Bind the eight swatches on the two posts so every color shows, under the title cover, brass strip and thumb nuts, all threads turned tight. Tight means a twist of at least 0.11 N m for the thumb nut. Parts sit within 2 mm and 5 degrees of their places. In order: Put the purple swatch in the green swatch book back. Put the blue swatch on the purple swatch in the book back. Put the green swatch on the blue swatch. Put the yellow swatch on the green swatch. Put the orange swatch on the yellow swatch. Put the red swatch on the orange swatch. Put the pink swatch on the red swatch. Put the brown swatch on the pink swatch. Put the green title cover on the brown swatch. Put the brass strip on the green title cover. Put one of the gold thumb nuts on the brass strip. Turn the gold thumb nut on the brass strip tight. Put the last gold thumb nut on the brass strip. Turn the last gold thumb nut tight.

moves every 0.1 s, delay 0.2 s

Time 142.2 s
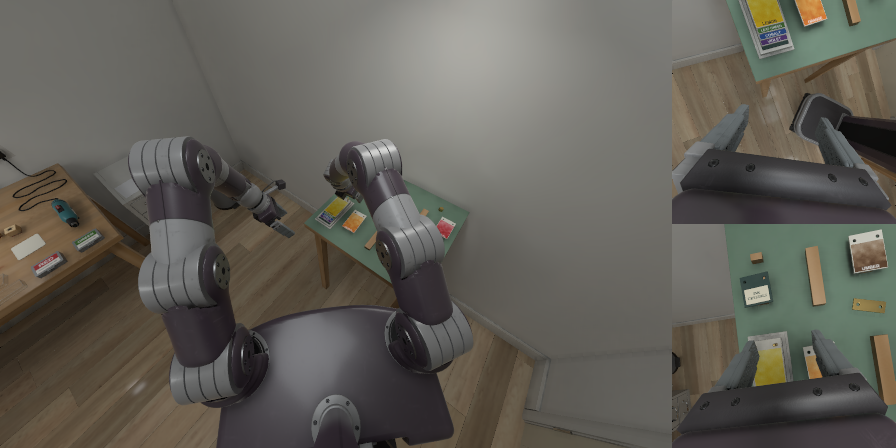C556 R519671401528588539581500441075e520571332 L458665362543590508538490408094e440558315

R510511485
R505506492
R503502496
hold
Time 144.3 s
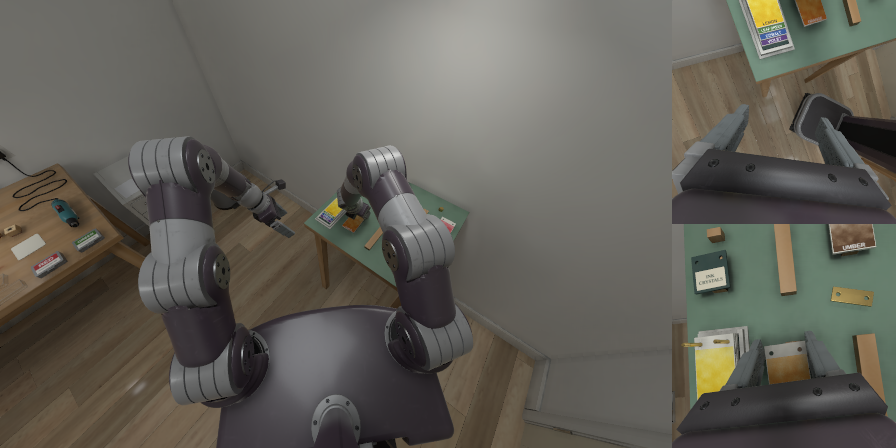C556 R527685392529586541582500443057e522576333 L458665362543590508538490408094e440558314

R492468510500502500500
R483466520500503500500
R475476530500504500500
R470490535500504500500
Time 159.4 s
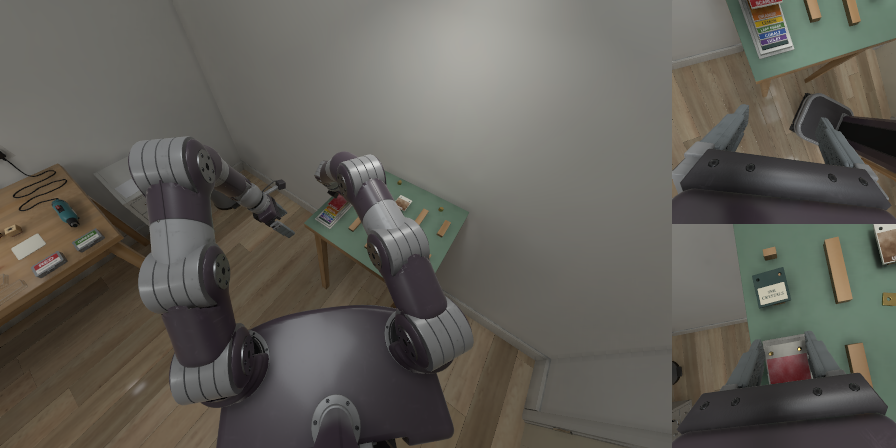C555 R512677411531586539578500437057e514585338 L458665362543590508538490408094e440558315

hold
hold
R501497498
hold
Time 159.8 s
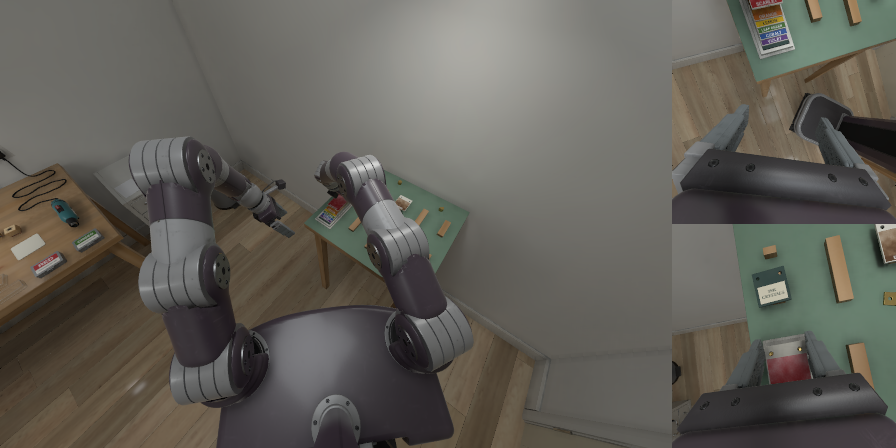C556 R512678411531587539578500437057e514585337 L458665362543590508538490408094e440558314

hold
hold
hold
hold
hold
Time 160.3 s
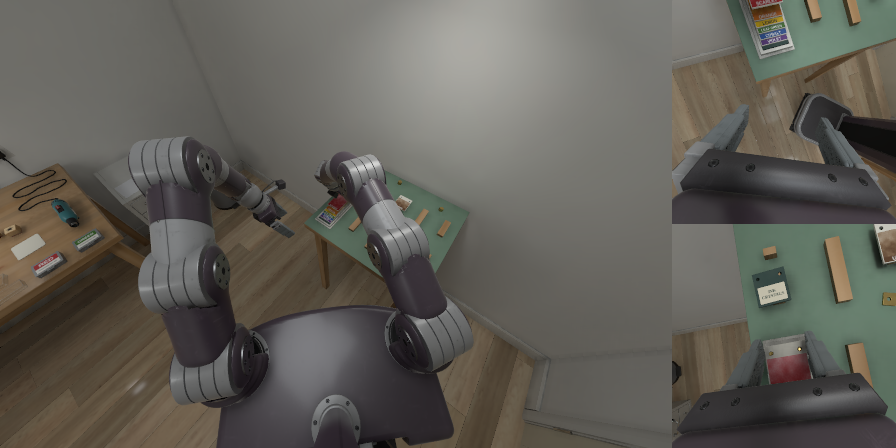C556 R512677411531587539578500437057e514585337 L458665362543590508538490408094e440558314

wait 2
R500501499
R500504499
R501505499
R501504499
R500504499
R500503499
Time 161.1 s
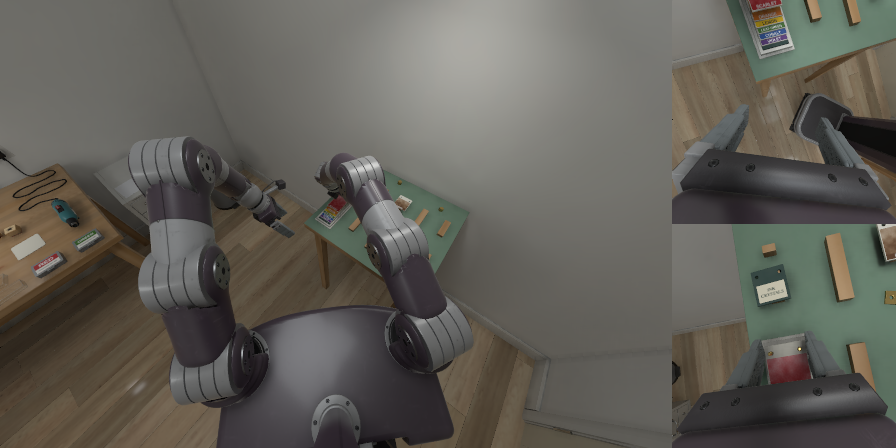C556 R512679411531587539578500437057e514586337 L458665362543590508538490408094e440558314

hold
hold
hold
R501499499500500500518
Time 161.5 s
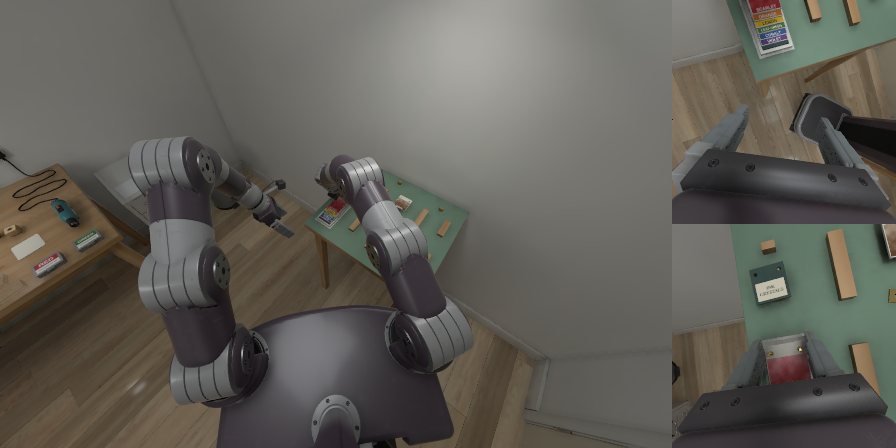C556 R512681411531587539578500437057e514587338 L458665362543590508538490408094e440558314

hold
hold
hold
R500493499
R500484499
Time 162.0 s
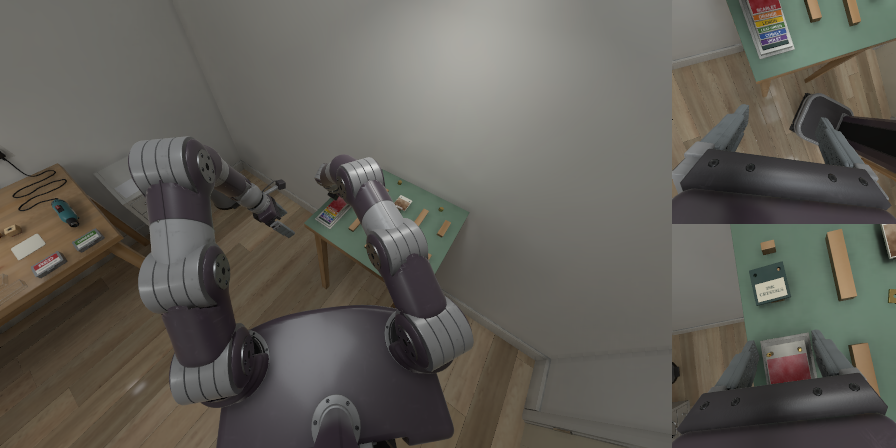C556 R512681411531587539578500437075e514587338 L458665362543590508538490408094e440558314

R506476493
R517474484
R528479475
R537490467499499500500
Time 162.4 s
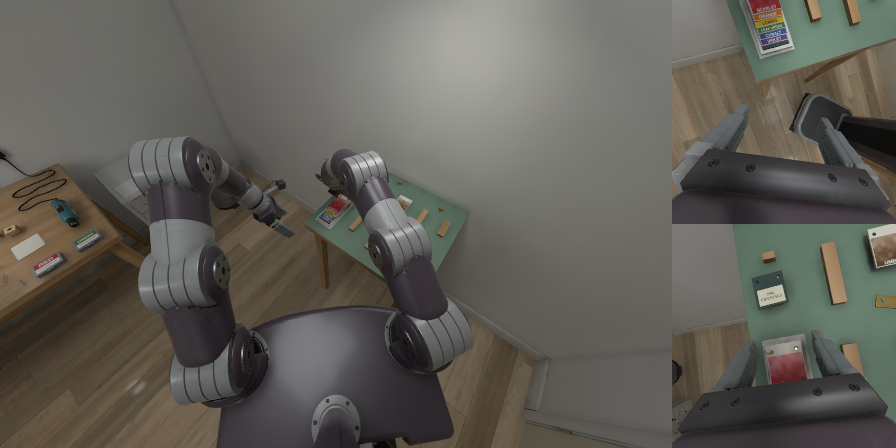C556 R513674409531587539578500437075e515582336 L458665362543590508538490408094e440558314

R541500463
R542505461498499501500
R542506461498499501500
R542507461
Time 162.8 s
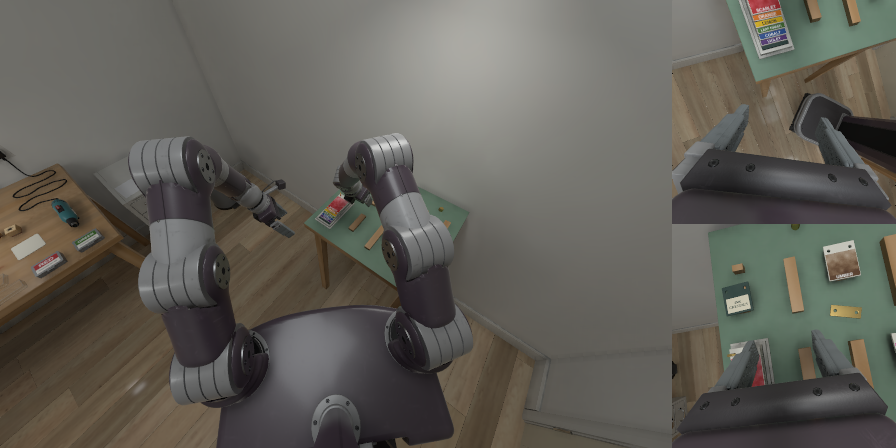C556 R528670396530587539579500438075e522568331 L458665362543590508538490408094e440558315

R541507461499499500500
R541507460499499500500
R540506462499499500500
R538506464499499500500
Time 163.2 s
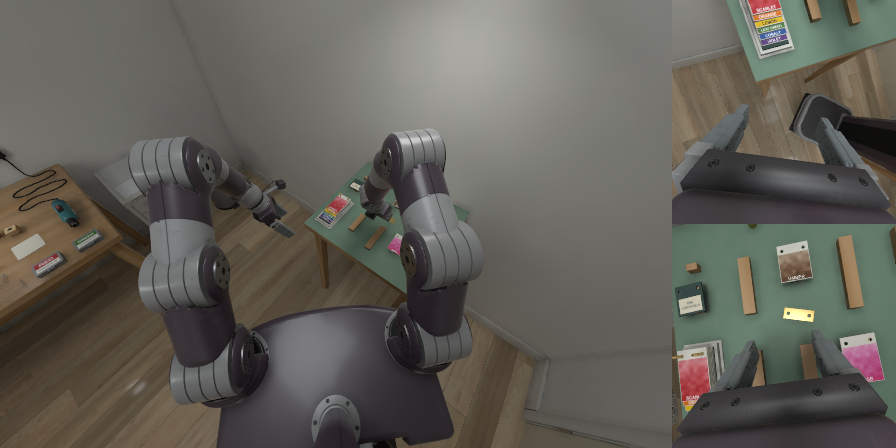C556 R546673380529588539580500440075e533562326 L458665362543590508538490408094e440558315

R534506468
R528506473499500500500
R520506480
R513506487
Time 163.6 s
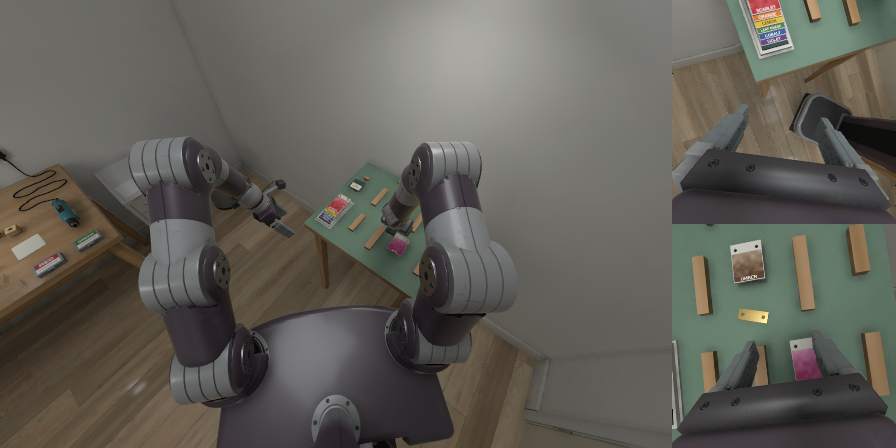C556 R561676366528588538581500441075e543561318 L458665362543590508538490408094e440558315

R508504492
hold
hold
hold
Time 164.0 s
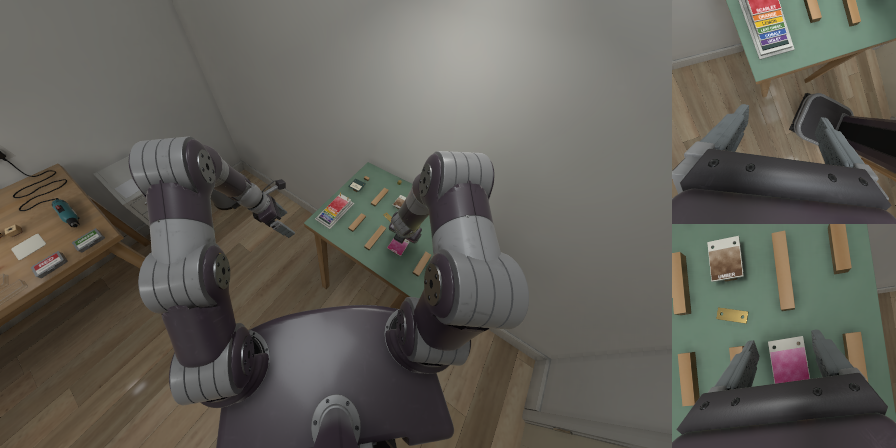C556 R566678362528588538581500441075e547563314 L458665362543590508538490408094e440558315

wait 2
R501507500
R502514502
R503515502
R502512501
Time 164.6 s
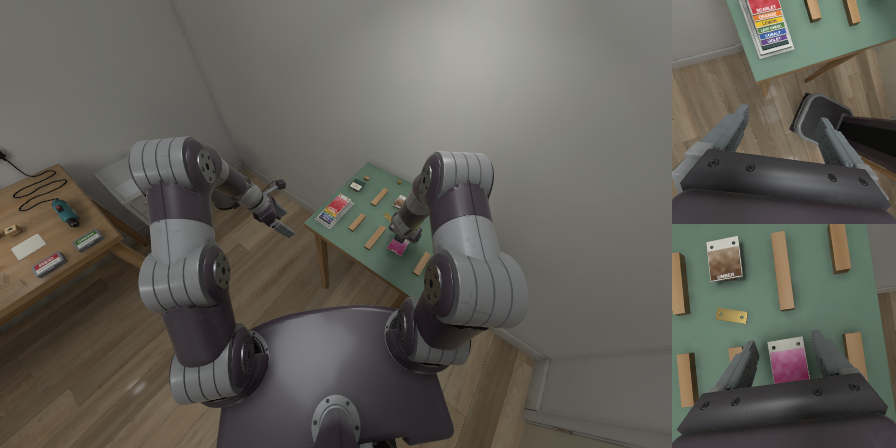C555 R566680362528588538581500441075e547564314 L458665362543590508538490408094e440558315

R501506500
hold
hold
hold
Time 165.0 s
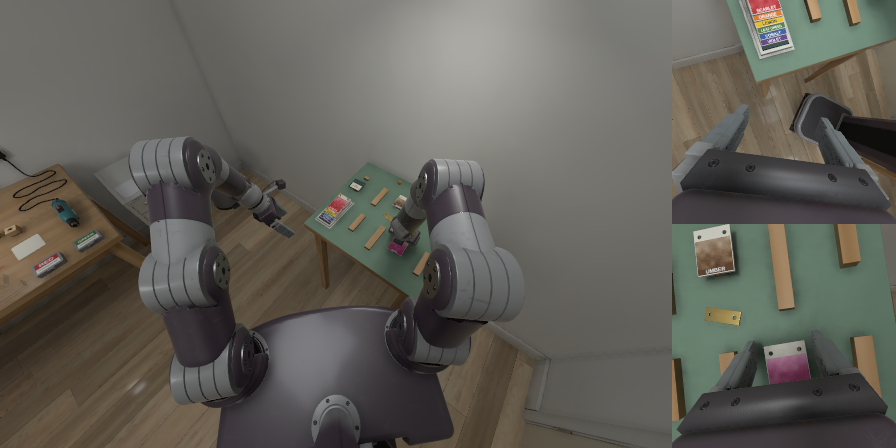C556 R567685363528588538581500441075e548569316 L458665362543590508538490408094e440558315

hold
hold
R499499499
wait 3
R500499499500500500460
R500499499500500500460
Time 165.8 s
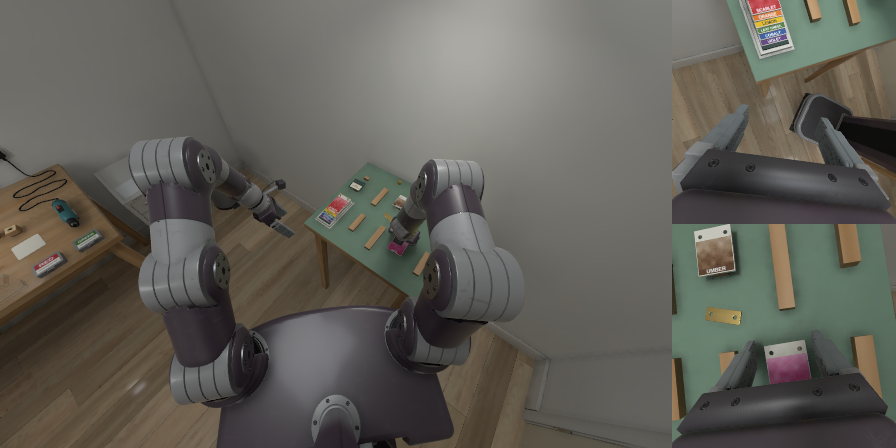C556 R567685363528588538581500441075e548569316 L458665362543590508538490408094e440558315

R500500499500500500460
R500500499500500500490
R500494499500500500490
R499484500500500500490
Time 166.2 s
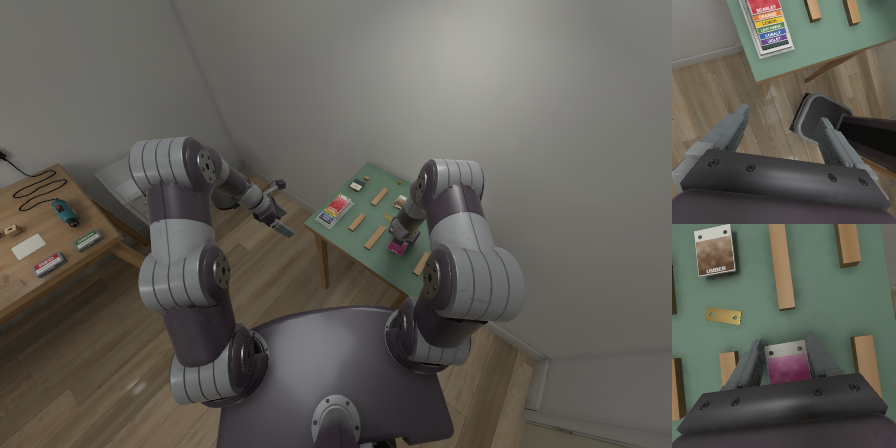C556 R567685363528588538581500441057e548569316 L458665362543590508538490408094e440558315

R493475506
R481471515
R470474526500501500500
R463483532
